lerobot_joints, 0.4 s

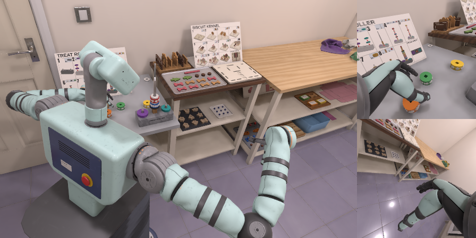R joints -10 83 41 109 110 -89 39, 430 -498 268, 0 0 -100, 100 0 0, 81, tips 13 -10 103, 18 89 104, 3 90 105. L joints -1 74 -5 129 43 -66 128, 464 365 101, 41 -39 -83, -70 -71 -1, 34, tips 13 -8 105, 13 -72 106, 5 -36 62. Torso joints 189. Base. Camera -288 -478 942, 67 35 -65, 52 -85 8
{"right_j1.pos": -9.6, "right_j2.pos": 83.5, "right_j3.pos": 41.1, "right_j4.pos": 108.6, "right_j5.pos": 110.0, "right_j6.pos": -89.5, "right_j7.pos": 38.8, "right_grip.pos": 100, "right_thumb_x.pos": 12.6, "right_thumb_y.pos": -10.4, "right_thumb_z.pos": 103.3, "right_index_x.pos": 17.8, "right_index_y.pos": 89.0, "right_index_z.pos": 104.3, "right_middle_x.pos": 3.4, "right_middle_y.pos": 89.6, "right_middle_z.pos": 105.3, "left_j1.pos": -1.0, "left_j2.pos": 73.7, "left_j3.pos": -5.2, "left_j4.pos": 129.1, "left_j5.pos": 42.9, "left_j6.pos": -66.5, "left_j7.pos": 127.8, "left_grip.pos": 42, "left_thumb_x.pos": 13.0, "left_thumb_y.pos": -8.0, "left_thumb_z.pos": 105.1, "left_index_x.pos": 13.0, "left_index_y.pos": -72.1, "left_index_z.pos": 106.3, "left_middle_x.pos": 5.2, "left_middle_y.pos": -36.3, "left_middle_z.pos": 61.7, "t1.pos": 188.7, "forward.pos": 0.0, "left.pos": 0.0, "turn_left.pos": 0.0}

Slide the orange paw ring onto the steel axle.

{"right_j1.pos": -9.5, "right_j2.pos": 83.6, "right_j3.pos": 40.9, "right_j4.pos": 108.5, "right_j5.pos": 109.9, "right_j6.pos": -89.3, "right_j7.pos": 38.8, "right_grip.pos": 100, "right_thumb_x.pos": 12.6, "right_thumb_y.pos": -10.3, "right_thumb_z.pos": 103.3, "right_index_x.pos": 17.8, "right_index_y.pos": 89.0, "right_index_z.pos": 104.3, "right_middle_x.pos": 3.4, "right_middle_y.pos": 89.6, "right_middle_z.pos": 105.3, "left_j1.pos": -8.4, "left_j2.pos": 66.6, "left_j3.pos": -4.3, "left_j4.pos": 125.4, "left_j5.pos": 32.1, "left_j6.pos": -63.1, "left_j7.pos": 129.7, "left_grip.pos": 55, "left_thumb_x.pos": 12.6, "left_thumb_y.pos": -0.7, "left_thumb_z.pos": 104.2, "left_index_x.pos": 12.6, "left_index_y.pos": -78.3, "left_index_z.pos": 105.1, "left_middle_x.pos": 4.6, "left_middle_y.pos": -36.7, "left_middle_z.pos": 62.2, "t1.pos": 188.7, "forward.pos": 0.0, "left.pos": 0.0, "turn_left.pos": 0.0}
